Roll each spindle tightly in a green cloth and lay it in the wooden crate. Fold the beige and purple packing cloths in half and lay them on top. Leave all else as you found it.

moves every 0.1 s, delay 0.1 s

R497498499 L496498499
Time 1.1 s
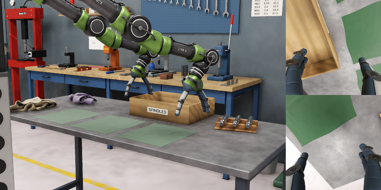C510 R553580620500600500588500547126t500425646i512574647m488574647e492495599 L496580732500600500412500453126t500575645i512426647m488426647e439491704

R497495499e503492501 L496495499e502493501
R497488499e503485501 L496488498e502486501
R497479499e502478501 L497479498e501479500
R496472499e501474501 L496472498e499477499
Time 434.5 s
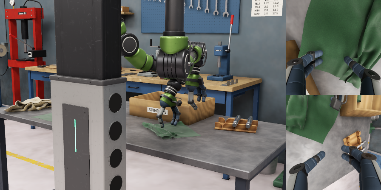C510 R562575638527589537553454571040t500471645i512528646m488528646e526524550 L533609676502600502418503442053t500536646i512465646m488465647e480512646

hold
hold
hold
L498501498500499500500
L497501496500497499500
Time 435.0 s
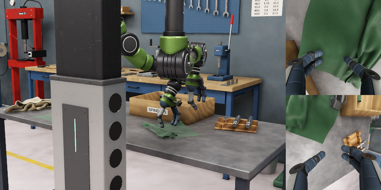C510 R562575638527589537553454571040t500471645i512528646m488528646e526524550 L533609676502600502418503442053t500536646i512465646m488465647e481511646

L495501493500495499500
L493501490500492499500
L491501487500490499500
L489501484500487499500t500501500
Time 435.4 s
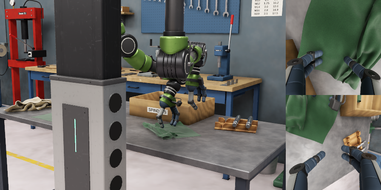C510 R562575638527589537553454571040t500471645i512528646m488528646e526524550 L532609674502600502422503438053t500535645i512465646m488465647e479513645

L488501483500486499500
L487501481500485500500
L487501481500484500500
L487501480500484499500t500502500
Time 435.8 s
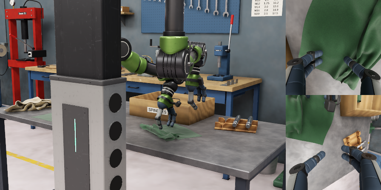C510 R562575638527589537553454571040t500471645i512528646m488528646e526524550 L528609669502600502432503427053t500535645i512465646m488465647e473516641

L487501481500484499500
L487501481500485499500
L487501482500485499500t500502501
L488501482500486499500
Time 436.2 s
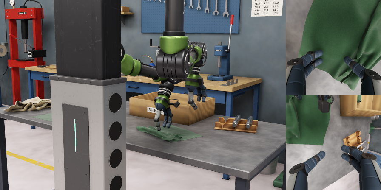C510 R562575638527589537553454571040t500471645i512528646m488528646e526524550 L525609663502600502446503416053t500536645i512465646m488465647e465520637

L490501484500488499500
L491501487500490500500
L493501490500492500500
L495501493
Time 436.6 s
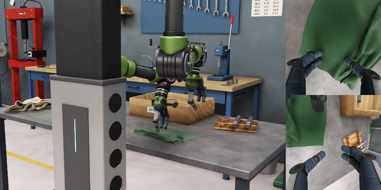C510 R562575638527589537553454571040t500471645i512528646m488528646e526524550 L522609658502600502458502409053t500536646i512465646m488465647e459522633

L496501495501497500500
hold
hold
hold
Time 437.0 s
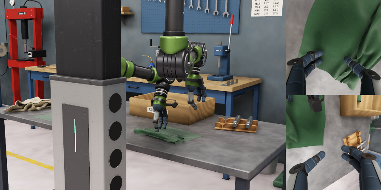C510 R562575638527589537553454571040t500471645i512528646m488528646e526524550 L521609657501600502461502408053t500536646i512465646m488465647e457522632

hold
R499504499499501501500t500498500i500502500m500502500 Lt500499500i500501500m500501500
R498510498498501502500 L499499500t500493499i500505500m500505499
R498519498496502504500 L499497500501501499500t500486497i500510498m500511498
R498526497494503506500 L499494501t500479495i500516497m500516497
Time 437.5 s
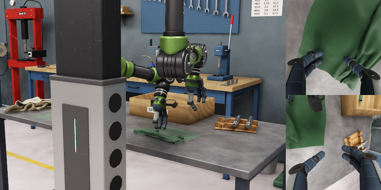C510 R562577638526590535555456571043t500469645i512530646m488530646e526524550 L521609657501600502461503408048t500533645i512468646m488467646e457522632

R497531497492504508500 L499492501501502499500t500501501i500501501m500501501
R496535496491505509500 L499492503501503499500
R495536496490506509500 L500492507501505500500i500493502
R495536496490506509500 L501493513501508500500
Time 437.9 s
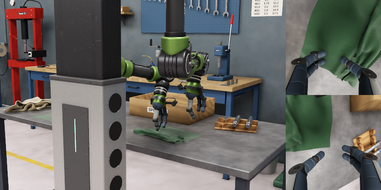C510 R561587637520594526561467572044t500469645i512530646m488530646e528525555 L521607658503600503459504409039t500528645i512472647m488472647e456523631

R493535497489506510500 L503493522501513500500
R492533499489506510500 L504496528501516500500
R492531500489505510500 L505500530501517501500
R493528500490504509500 L505504527500516501500
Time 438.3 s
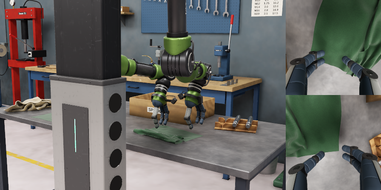C510 R559599636511599513569483571044t500469645i512530646m488530646e531524562 L522605665503600504446505416043t500531646i512470647m488471647e459522634

R495524501491502507500 L504507521500512501500
R496519501493501505500 L503509514499508501500
R498514500 L501509508
R498509500 L500507503500502501500
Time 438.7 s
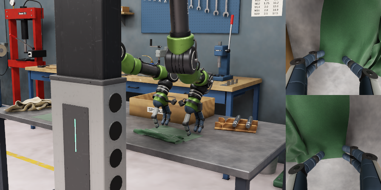C510 R557607637503600503571496570044t500469645i512530646m488530646e535523571 L524608672502600503436504423043t500531646i512470647m488471647e466519639

R499506499500500501500 L499505500
L500503499
R500502499
hold
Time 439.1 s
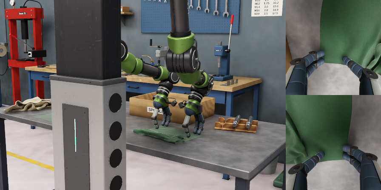C510 R557609636502600502572497570043t500469645i512530646m488530646e536522573 L524609672501600503435503424043t500531645i512470647m488471647e468518640

hold
R499502499t500503500i500496500m500496500 L499502498500500499500t500496500i500505500m500505500
R498502498t500504500m500495500 L498502497t500495500m500506500
R497501497i500495500 L497502496i500505500
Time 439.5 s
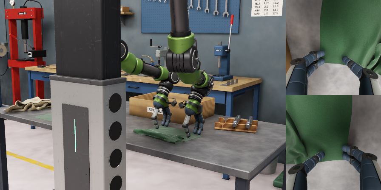C510 R557609636501600502572497570041t500470645i512529646m488529646e536522574 L524609672501600502435502424040t500530645i512472647m488473647e469518641

R496501496t500504500i500496500m500495500 L497502496t500495500i500506500m500506500
R496501496t500504501i500496500m500495500 L497502496t500495500i500505500m500506500
R496501496t500503501i500496500 L497502496i500506500m500506500
R497501496t500503501i500496500m500495500 L497502496t500496501i500506500m500506500
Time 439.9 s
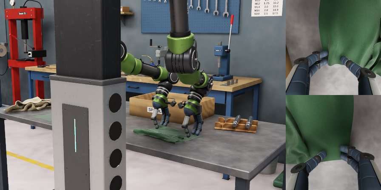C510 R556609635501600502572497570030t500476645i512524646m488523646e536523573 L523609671502600502434503425029t500525645i512478647m488480647e467518640

R497502496t500504500i500496500m500495500 L497502496t500496501i500506500m500506500
R497502496t500504500i500496500 L497502496t500496501i500506500m500506500
R496501496t500504500i500496500m500495500 L497502496t500495500i500506500m500506500
R497501497t500503501i500496500m500495500 L497502496t500495500i500506500m500506500
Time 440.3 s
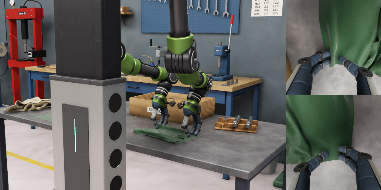C510 R555609634501600502572497570020t500481645i512519646m488518646e535523571 L522609670502600502434503425017t500520646i512485647m488486647e466519639

R497501497t500503501i500496500 L497502496t500495500i500506500m500506500
R497501497t500503501i500496500m500495500 L497502496t500495500i500506500m500506500
R496501496t500504500i500496500m500495500 L496502496t500495500i500506500m500506500
R496501496t500504500i500496500m500495500 L496502496t500495500i500506500m500506500
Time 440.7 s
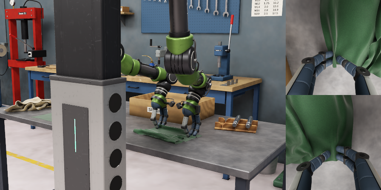C510 R554609634502600502572497570011t500485645i512515646m488513647e534523570 L521609669502600502435503424005t500515645i512492647m488493647e465520638

R497501496t500504500i500496500m500495500 L496502496t500495500i500506500m500505500
R497501497t500503501i500496500m500495500 Lt500495500i500505500m500504500
R498501498t500503501i500496500m500495500 Lt500495500i500504500
Rt500503500i500496500m500495500 L498502498t500499499i500501499m500501499
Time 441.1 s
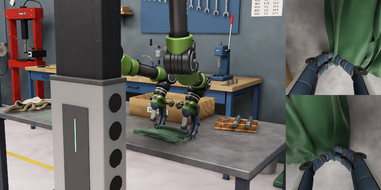C510 R553609633502600503572497570002t500490645i512511646m488508646e534523569 L521609669502600502435503424000t500511646i512497647m488497647e464520637

Rt500504500i500496500m500495500 Lt500491496i500507496m500508496
Rt500504500i500496500m500495500 Lt500484492i500513493m500514493
Ri500495500 Lt500479489i500517491m500518491
Rt500505500i500495500
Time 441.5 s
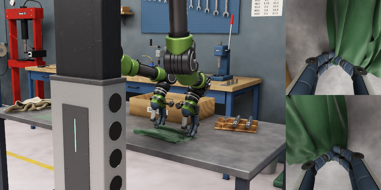C510 R553609633502600503572497570000t500493646i512507647m488503647e534523569 L520609668502600502435503424000t500510645i512498646m488498646e464520637

Ri500494500 Li500516492
Rt500504498i500496498m500495498
Rt500512494i500489495m500488495
Rt500519489i500484491m500483491
Rt500521488i500482491m500482491
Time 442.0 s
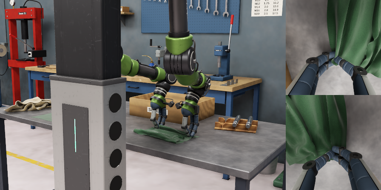C510 R553609633502600503572497570000t500494646i512505647m488502647e534523569 L520609668502600503435503424000t500509645i512499646m488499646e464520637

hold
hold
hold
hold
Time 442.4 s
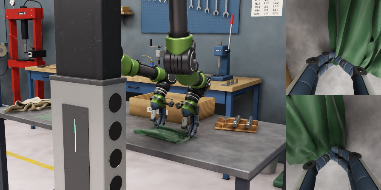C510 R553609633502600503572497570000t500497644i512503647m488500647e534523569 L521609668502600503435503424000t500509645i512499646m488499646e464520637

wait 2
R500499499t500515491i500488493m500488493
R500495498t500496499i500506499m500507499
R500491497t500478502i500524501m500527501
R499487495500499499500t500465502i500530501m500533501
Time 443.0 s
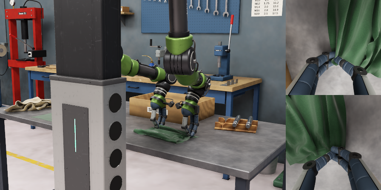C510 R553609633502600503572497570000t500497644i512503646m488502646e533523568 L521609668502600503435503424000t500509645i512499646m488499646e464520637

R498487493501494499500t500469502i500527501m500528501
R497490492502490498500t500479499i500521499m500521499
R497495493502490498500t500491499
Ri500507500
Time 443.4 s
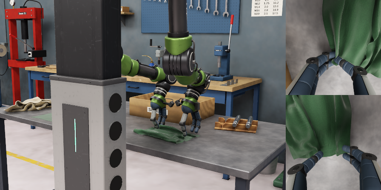C510 R553605631503600504568496573053t500463646i512533647m488533647e532524565 L521609668502600503435503424000t500509645i512499646m488499646e463520637

hold
hold
hold
R501502504498505502500t500502500i500498500m500498500
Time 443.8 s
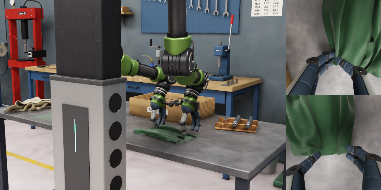C510 R553604630504600505564494577063t500459645i512540647m488540646e531524564 L520609668502600503435503424000t500509645i512499646m488499646e463520637

R503505508497509503500t500509499i500493499m500493499
R504508510497509503500t500502500i500498500m500498500
R505509509t500510499i500492499m500492499
R503510505t500498501i500500501m500500501
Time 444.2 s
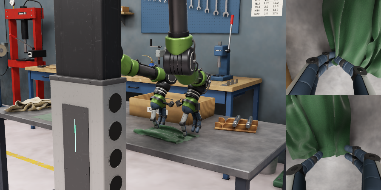C510 R554606632501600502570498572055t500464645i512536646m488536646e533524568 L520609668502600503435503424000t500509645i512499646m488499646e463520637

R501508503
R499506500
R499504500t500498500i500501500m500501500
hold
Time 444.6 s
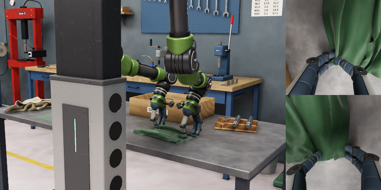C510 R554609634501600502571498571055t500463646i512536647m488536647e534523570 L520609668502600503435503424000t500509645i512499646m488499646e463520637

hold
hold
Rt500504500i500495500m500496500
Rt500505500m500495500
Ri500495500m500495500
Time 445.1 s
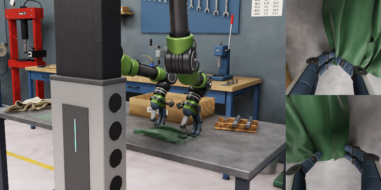C510 R554609634501600501570499571053t500464645i512534647m488535647e535523571 L520609668502600503435503424000t500509645i512499646m488499646e464520637

Rt500505500i500495500m500495500
Rt500505500i500494500m500495500
Rm500495500
Rt500504500i500494500m500495500
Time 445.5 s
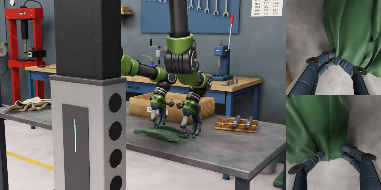C510 R554609634501600502570498571042t500470645i512528647m488529647e535523571 L520609668502600503435503424000t500509645i512499646m488499646e464520637

Rt500504500i500494500m500495500
Rt500504500i500494500m500495500
Rt500504500i500495500m500495500
Rt500504500i500495500m500495500
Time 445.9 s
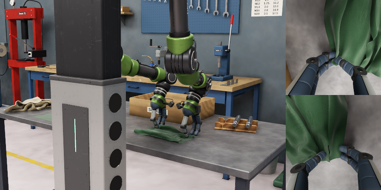C510 R554609634501600502571498571031t500474645i512522647m488523647e535523571 L520609668502600503435503424000t500509645i512499646m488499646e464520637

Rt500504500i500495500m500495500
Rt500504500i500495500m500495500
Rt500504501i500495500m500495500
Ri500495500m500495500
